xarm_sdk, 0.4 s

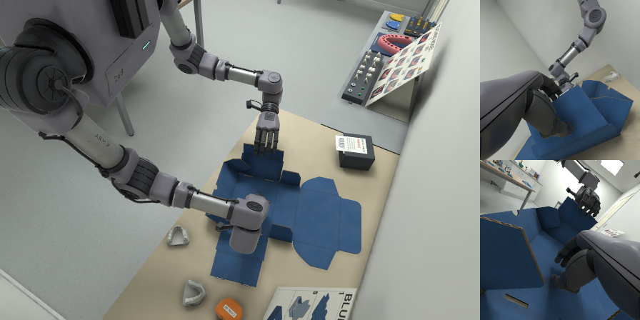R 392 -13 23, -1 32 -95, -2 95 33, 25, tips 15 28 124, 22 67 125, 5 67 125, -13 68 122, -33 69 109. L 365 168 125, 8 -63 -77, -10 76 -64, 54, tips 16 -13 124, 24 -82 125, 5 -82 125, -14 -82 121, -35 -82 109. Base. Camera 479 -512 944, -16 59 -79, 96 29 3
right.set_servo_cartesian([392.4, -12.7, 23.4, 161.0, -0.3, -178.4])
right.set_gripper_position(218)
right.move_thumb(15.4, 27.7, 123.7)
right.move_index(22.3, 67.4, 125.2)
right.move_middle(5.0, 67.2, 125.2)
right.move_ring(-12.6, 67.9, 121.8)
right.move_little(-32.6, 68.6, 109.2)
left.set_servo_cartesian([364.8, 168.3, 124.5, -140.2, 0.0, -172.5])
left.set_gripper_position(476)
left.move_thumb(15.6, -13.2, 124.4)
left.move_index(23.7, -81.9, 125.3)
left.move_middle(5.0, -82.0, 125.4)
left.move_ring(-13.9, -81.8, 121.4)
left.move_little(-35.4, -82.0, 109.5)
base.move(0.0, 0.0, 0.0)

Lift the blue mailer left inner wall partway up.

right.set_servo_cartesian([391.5, -14.8, 14.4, 160.6, 0.1, -178.2])
right.set_gripper_position(473)
right.move_thumb(5.4, -1.0, 123.7)
right.move_index(22.3, 69.4, 125.2)
right.move_middle(5.0, 69.2, 125.2)
right.move_ring(-12.6, 68.9, 121.8)
right.move_little(-32.4, 68.8, 109.2)
left.set_servo_cartesian([364.7, 191.2, 174.3, -140.1, 0.0, -172.5])
left.set_gripper_position(458)
left.move_thumb(15.6, -14.2, 124.4)
left.move_index(23.7, -79.9, 125.3)
left.move_middle(5.0, -80.0, 125.4)
left.move_ring(-13.9, -79.8, 121.4)
left.move_little(-35.7, -81.8, 109.4)
base.move(0.0, -0.2, 0.0)
